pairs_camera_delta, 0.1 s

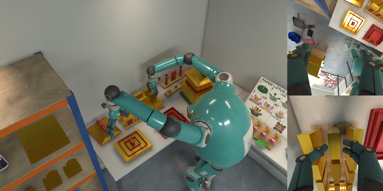R 72 -21 1994, 7 71 70, 59 54 -60, 38, tips 0 -28 146, 12 28 146, -12 28 146. L -129 154 1261, 5 71 71, 53 -62 58, 126, tips 0 75 145, 12 -74 147, -12 -74 147. Base. Camera 2268, -5 -70 -71

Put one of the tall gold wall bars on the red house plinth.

R: position x=+0 y=+5 z=+5 rotation rx=+0.0 ry=-0.1 rz=+0.1 grip=-12 thumb thumb_x=+0 thumb_y=+6 thumb_z=-1 index index_x=+0 index_y=-9 index_z=+0 middle middle_x=+0 middle_y=-9 middle_z=+0 | L: position x=+0 y=+0 z=+0 | base forward=+0 left=+0 turn_left=+0.0
